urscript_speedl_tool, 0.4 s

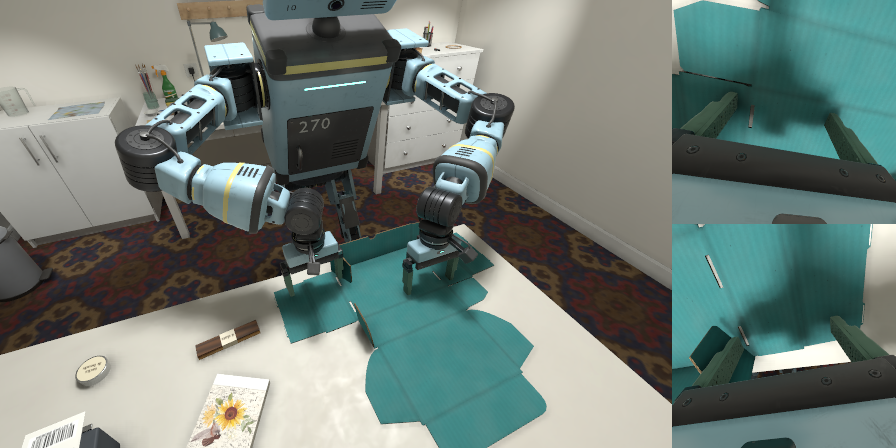R -63 558 495, 3 100 2, -92 4 -39, 109. L 211 576 505, 4 99 -9, -93 0 -37, 110. Base. Camera 1391, -2 62 79, 100 2 0

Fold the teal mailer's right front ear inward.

speedl(in_tool([-0.049, -0.088, 0.000, -0.02, 0.16, -0.01]), a=5) # right
rq_move(1) # right
speedl(in_tool([0.000, 0.000, 0.000, 0.00, 0.00, 0.00]), a=5) # left
rq_move(0) # left
set_base([0.000, 0.000, 0.000])
